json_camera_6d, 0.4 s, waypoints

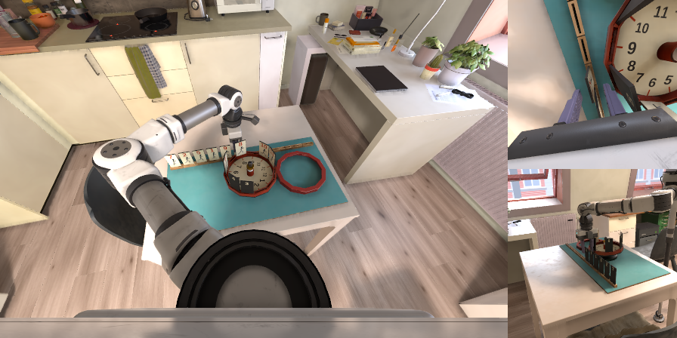R -78 -101 788, 0 59 81, 21 79 -57, 40. Base. Head 0 54. Camera 1421, 0 -59 -81
{"arm": {"position": [-0.078, -0.101, 0.788], "rotation": [0.977, -0.173, 0.126, 0.214, 0.792, -0.571], "gripper": 0.040}, "base": [0.000, 0.000, 0.000], "head": [0.000, 0.945]}

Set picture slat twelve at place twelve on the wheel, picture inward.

{"arm": {"position": [-0.078, -0.099, 0.791], "rotation": [0.977, -0.173, 0.126, 0.214, 0.792, -0.571], "gripper": 0.000}, "base": [0.000, 0.000, 0.000], "head": [0.000, 0.946]}
